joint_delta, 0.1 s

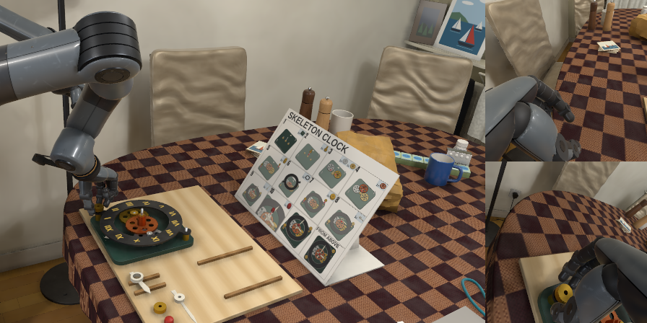R joints 108 63 -127 134 -151 36 -87, 396 -99 67, 2 -2 -100, 82 57 0, 30, tips 17 24 123, 26 70 125, 6 70 125, -13 40 66. L joints 75 94 -82 131 -126 46 -66, 496 168 176, 18 -51 -84, -87 -48 11, 13, tips 16 -26 123, 25 -67 125, 6 -43 74, -13 -40 67. Torso joints 618. Base. Camera -12 -1092 736, 59 68 -44, 79 -61 11

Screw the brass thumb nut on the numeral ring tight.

R503519492488509443437500t500500500i500501500m500500500r500500500 L500501500500501499499501t500500500i499500500m500500500r500500500 B500500500
